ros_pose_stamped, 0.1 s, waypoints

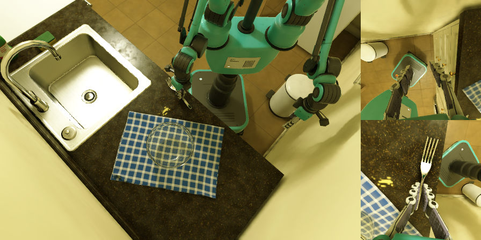R 333 -344 203, 1 1 -100, -58 81 0, 7. L 500 127 279, 0 0 -100, 77 -64 0, 50. Camera 857 -402 1220, -36 5 -93, 2 100 4
right_pose: {position: {x: 0.3333, y: -0.3440, z: 0.2034}, orientation: {x: -0.306, y: 0.952, z: 0.004, w: 0.006}}
right_gripper: {position: 0.0066}
left_pose: {position: {x: 0.4996, y: 0.1272, z: 0.2785}, orientation: {x: 0.904, y: 0.427, z: 0.000, w: 0.000}}
left_gripper: {position: 0.0505}

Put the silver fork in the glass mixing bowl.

right_pose: {position: {x: 0.3420, y: -0.3434, z: 0.2305}, orientation: {x: -0.306, y: 0.952, z: 0.003, w: 0.006}}
right_gripper: {position: 0.0000}
left_pose: {position: {x: 0.4995, y: 0.1279, z: 0.2794}, orientation: {x: 0.904, y: 0.427, z: 0.001, w: 0.000}}
